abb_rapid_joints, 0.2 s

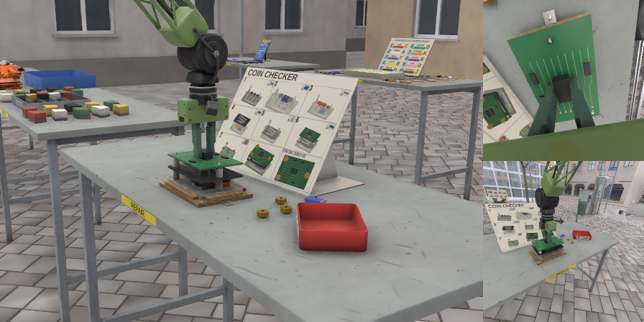R joints -6 39 99 0 42 -85, 870 84 934, 0 0 -100, -100 -2 0, 23. Torso joints 603. Base. Camera 264 -1069 1245, 51 83 -24, 85 -52 0
MoveAbsJ [-6.0,39.2,98.9,-0.4,41.8,-84.6], vmax, fine, tool0;
g_MoveTo 23.0;
Set_torso [602.8];
Set_base [0.0,0.0,0.0];

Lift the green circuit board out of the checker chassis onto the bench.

MoveAbsJ [-6.3,38.4,98.1,-0.4,43.4,-84.3], vmax, fine, tool0;
g_MoveTo 11.7;
